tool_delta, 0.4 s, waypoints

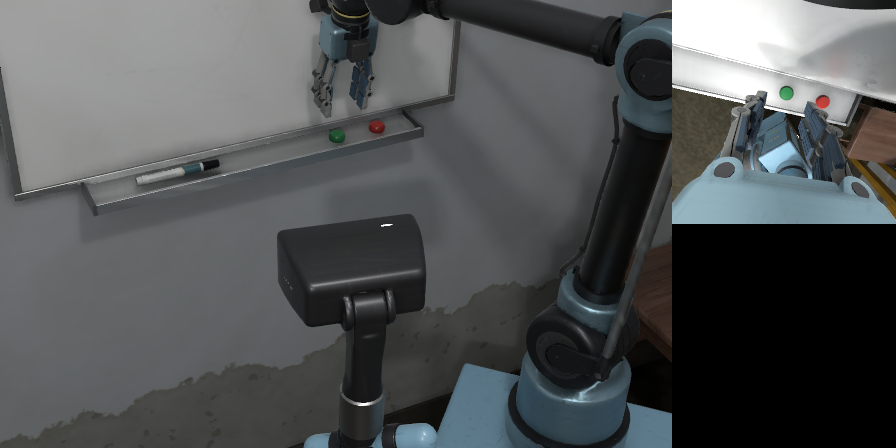R 23 942 1698, -7 99 14, 90 0 44, 56. Camera 1970, 1 58 81, 100 -1 0

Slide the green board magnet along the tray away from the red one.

R502500506500500500500
